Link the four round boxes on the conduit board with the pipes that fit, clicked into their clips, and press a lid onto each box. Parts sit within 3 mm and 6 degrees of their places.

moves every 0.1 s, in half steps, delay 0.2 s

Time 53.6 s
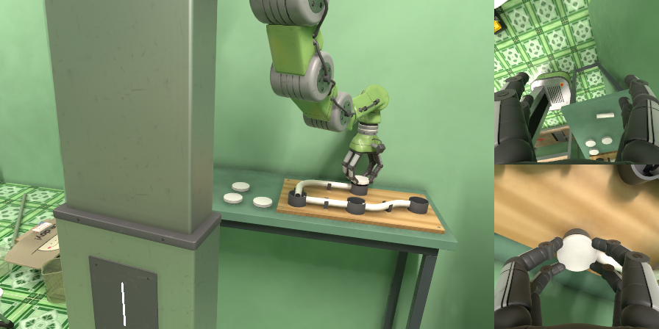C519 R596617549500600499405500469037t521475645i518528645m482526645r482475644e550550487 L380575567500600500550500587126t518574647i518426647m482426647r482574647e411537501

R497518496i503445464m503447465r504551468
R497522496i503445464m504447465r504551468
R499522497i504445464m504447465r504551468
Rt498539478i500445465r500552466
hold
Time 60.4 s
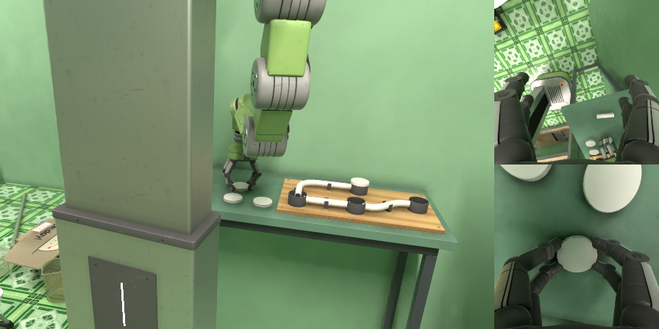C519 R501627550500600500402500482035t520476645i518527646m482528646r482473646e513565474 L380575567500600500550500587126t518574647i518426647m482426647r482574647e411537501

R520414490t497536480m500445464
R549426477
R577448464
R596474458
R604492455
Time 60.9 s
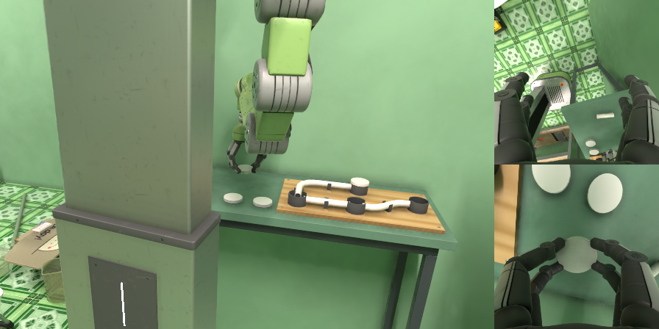C519 R510608546500600501402500482032t520478644i518526646m482528646r482473645e516563470 L380575567500600500550500587126t518574647i518426647m482426647r482574647e411537501

R606500451
R606500451
R605500453
R605500453
R606500451
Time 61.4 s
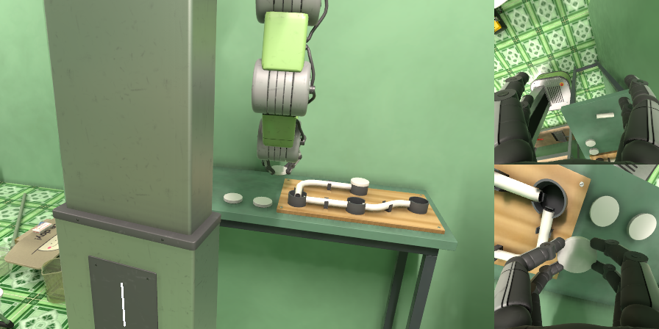C519 R535607535499600500402499482032t520478644i518526646m482528646r482473645e522563461 L380575567500600500550500587126t518574647i518426647m482426647r482574647e411537501

R606500451
R605500453
R605500453
R605500453
R601504453t497535481i501447464m501445464r501554464
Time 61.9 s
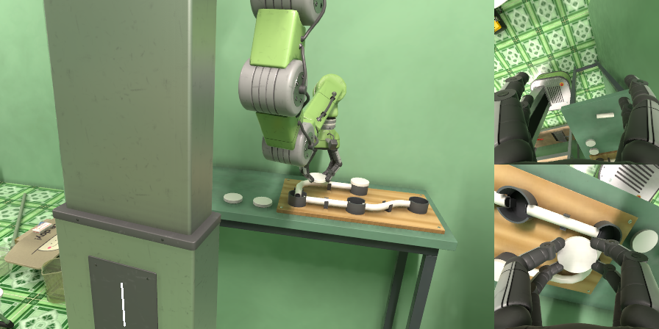C519 R563607523499600500402499482032t520478644i518526646m482528646r482473645e527562458 L380575567500600500550500587126t518574647i518426647m482426647r482574647e411537501

R585512461i501447463m501445463r501554464
R563520471i501447463m501445463r501554464
R535514483i501447464m501445464r501554464
Ri501447464m501445463r501554464
Ri501447464m501445463r501554464
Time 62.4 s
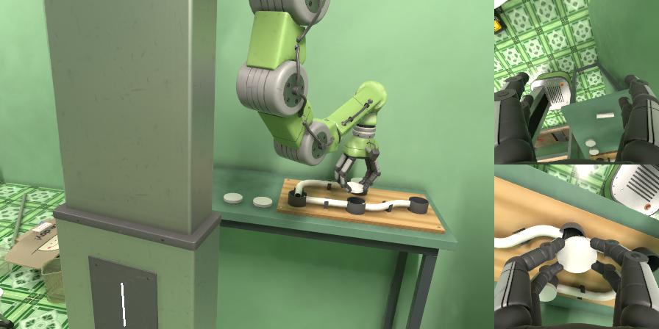C519 R585610514499600500402499482032t520478644i518526645m482528646r482473645e533562459 L380575567500600500550500587126t518574647i518426647m482426647r482574647e411537501

R498498499501500498500i502447464m502445463r502554464
Ri502447464m502445463r502554464
R499500497i502447464m502445464r502554464
R501502498i502447464m502445464r502554464
R502512496498500499500i502447464m502445464r502554464
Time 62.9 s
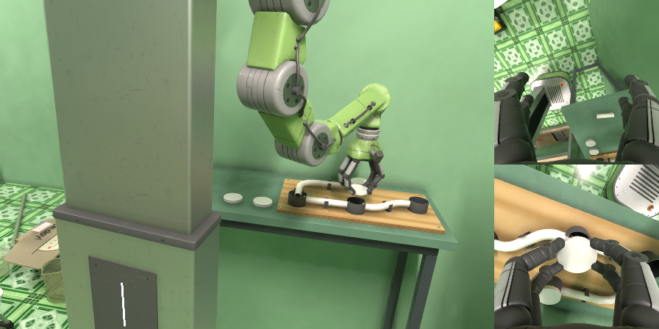C519 R585610514500600500402500482032t520478644i518526645m482528646r482473645e533562459 L380575567500600500550500587126t518574647i518426647m482426647r482574647e411537501

R500522496t497535482i502447464m502445463r502554464
R497526496i502447464m502445463r502554464
R499524497i502447464m502445463r502554464
R501522498i502447464m502445463r502555464
R501520498i502447464m502445463r502555464
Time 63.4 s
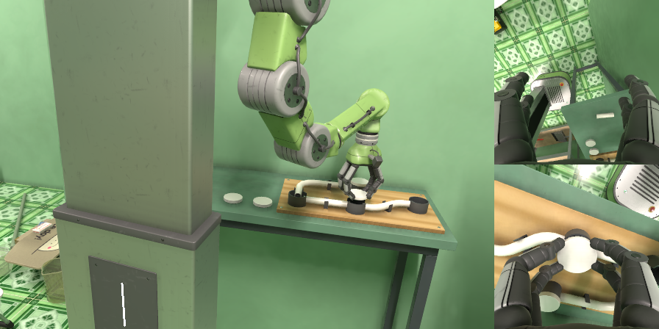C519 R585615514500600499402500482033t520477645i518526645m482528646r482473646e532564458 L380575567500600500550500587126t518574647i518426647m482426647r482574647e411537501

R499518497i502447464m502445463r502555464
R499520497i502447464m502445463r502554464
R501522498i502447464m502445463r502555464
R501524498t498537479i500448466m500445465
hold
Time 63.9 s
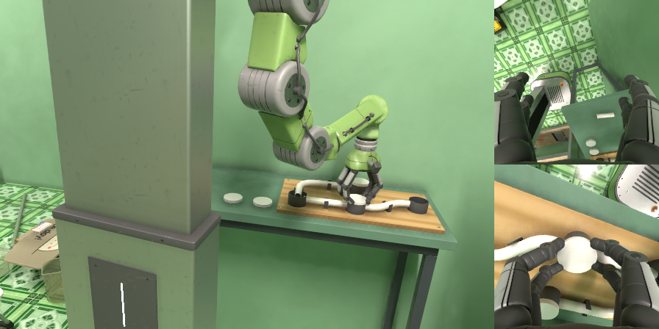C519 R585618513501600500402501482033t520477645i518526645m482528645r482473645e533564459 L379575566500600500550500587126t518574647i518426647m482426647r482574647e411537501

R501522498
R501516498
R499506497
R499500497
R501494498
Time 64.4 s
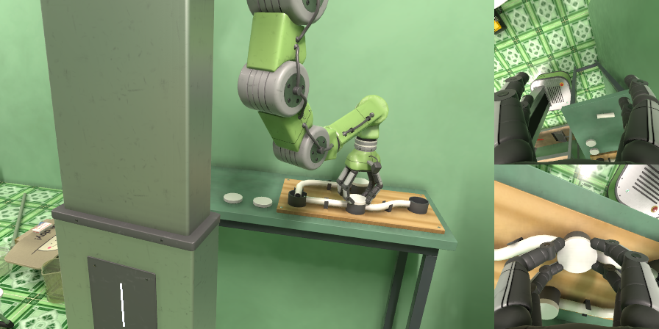C519 R585618513501600499402500482032t520478644i518526645m482528645r482473646e533564459 L380575566500600500550500587126t518574647i518426647m482426647r482574647e411537501

R501492498
hold
hold
hold
R501496498t498529486i500457477m500455477r500545476
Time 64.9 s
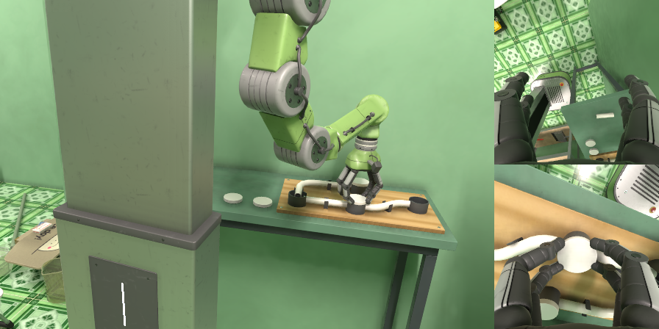C519 R585618513500600499402500482032t520478644i518526645m482528646r482473646e532564458 L380575567500600500550500587126t518574647i518426647m482426647r482574647e411537501

Rt499510496i500483495m500483495r500517495
R501498498t500499500i500500501m500500501r500500501
R501498498500500500500t500499500i500501500m500501500r500499500
R499494497t500499500m500501500r500499500
R498490499t500498500i500500499m500501499r500499499
R489472499500498500500t499494500i500504499m500504499r500496499
R475458501500494500500t498485501i500513500m500511500r500489500
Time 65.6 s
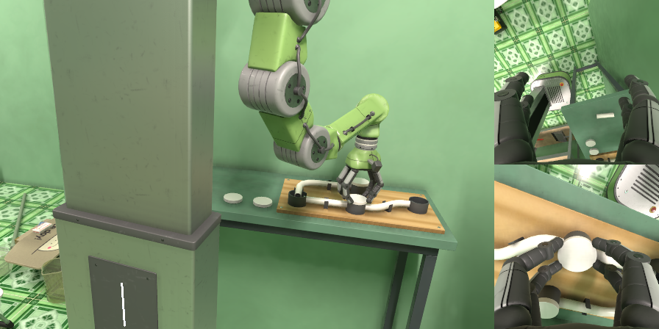C519 R585617514500600499402500482038t521475645i518529646m482532646r482470646e532564459 L380575567500600500550500587126t518574647i518426647m482426647r482574647e411537501

R446462505500484500500t498485502i500514501m500512501r500487501
R420476508500472500500m500508501r500490501
R408488511500464500500t500495501
R405496512499464502500t500498500
R405500512501464503500
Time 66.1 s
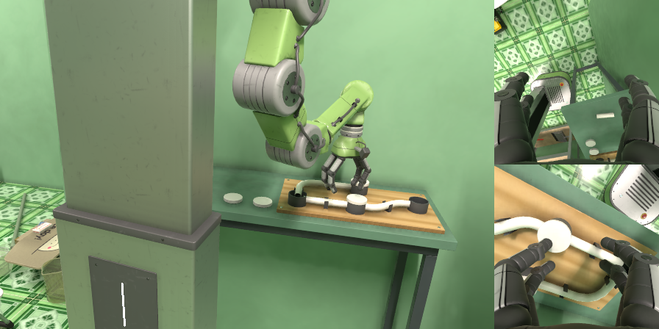C519 R567609516502600499408501461068t519458647i518542646m482543647r482457647e526563454 L380575567500600500550500587126t518574647i518426647m482426647r482574647e411537501

R404502511501464503500
R405502512501464503500
R405500512501462503500
R405500512501464503500
R404500511499464502500
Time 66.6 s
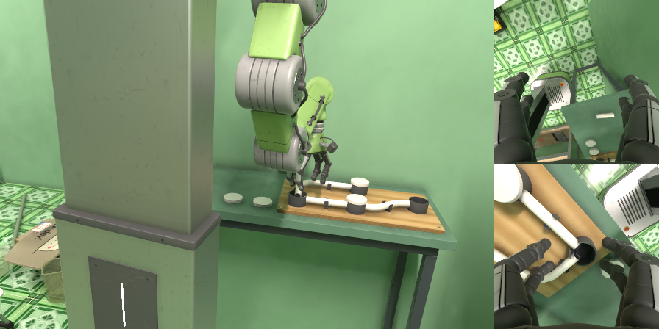C519 R544609519501600500424501435069t519457646i518543646m482543647r482457647e519563448 L380575567500600500550500587126t518574647i518426647m482426647r482574647e411537501

R406506510499464502500
R411514510501464503500
R429534508501472503500
R454546504501482503500
R479534501501492503500
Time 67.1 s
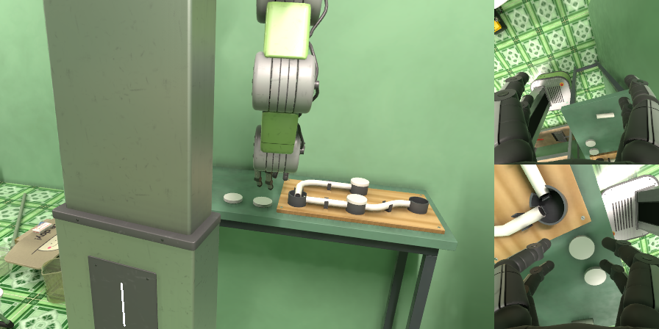C519 R520612523501600500448500414070t519457646i518543646m482543647r482457647e518564447 L380575567500600500550500587126t518574647i518426647m482426647r482574647e411537501

R496512500
hold
hold
R502520496t500505500i500495500m500495500r500505500
R502540496
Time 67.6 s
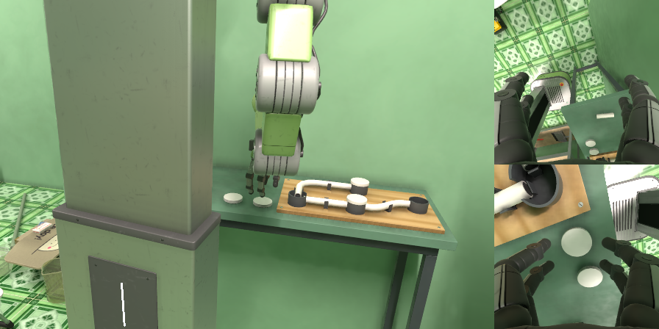C519 R517617523500600500451500413070t519457646i518543646m482543647r482457647e518565447 L380575567500600500550500587126t518574647i518426647m482426647r482574647e411537501

R501544498501500503500t500505500i500495500
R503538499t500505500i500495500m500495500r500505500
R501528498t500505500i500495500m500495500r500505500
R501518498t500505500i500495500m500495500r500505500
Rt500505500i500495500m500495500r500505500
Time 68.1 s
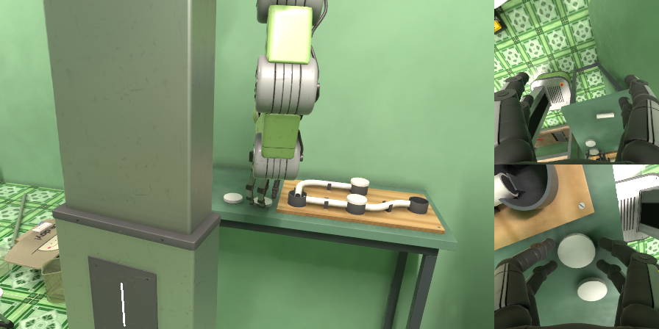C519 R518627523499600500451500413055t519465647i518536647m482536647r482464647e518568446 L380575567500600500550500587126t518574647i518426647m482426647r482574647e411537501

R502502496t500505500i500495500m500495500r500505500
Rt500505500i500495500m500495500r500505500
Rt500505500i500495500m500494500r500506500
Rt499500500i500495500m500494500r500506500
Rt500501500i500499500m500498500r500502500
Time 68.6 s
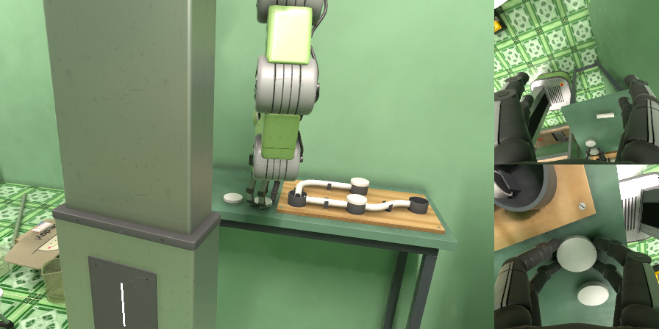C519 R518628523499600500451500413043t519471647i518530647m482530647r482470647e518568446 L380575567500600500550500587126t518574647i518426647m482426647r482574647e411537501

Rt500518495i500475492m500474492r500525492
R501498498t500535485i500455477m500454476r500546476
R501480498t500544475i500443461m500443460r500557460
R501458498501502498500i500445463r500556462
R505436498500510500500t499540477m500444462
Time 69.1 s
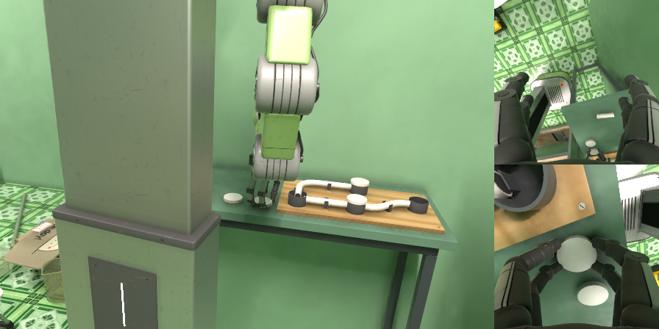C519 R518626523499600500451500413037t519474646i518527646m482528646r482473646e518568446 L380575567500600500550500587126t518574647i518426647m482426647r482574647e411537501

R515424496500518500500t497537479
R540432495500526500500t497536480i500447465
R564450496500532500500
R580472495498536499500
R588492494498536499500
